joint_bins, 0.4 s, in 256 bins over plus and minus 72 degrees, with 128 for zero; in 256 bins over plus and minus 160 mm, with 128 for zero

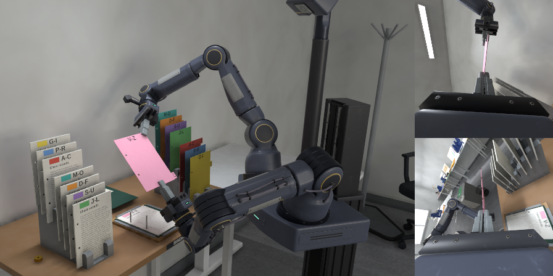R joints 11 26 -23 87 51 83 113, 501 -268 350, 24 84 -49, 44 -55 -71, 2. L joints 10 100 24 89 103 97 -120, 465 -113 210, 44 -56 70, 43 -55 -71, 0. Torso joints 576. Base. Camera 718 1175 746, -29 -92 -27, -95 29 4

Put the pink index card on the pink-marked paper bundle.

131 126 127 125 126 133 129 32 129 128 126 129 127 128 127 1 128 128 128 128
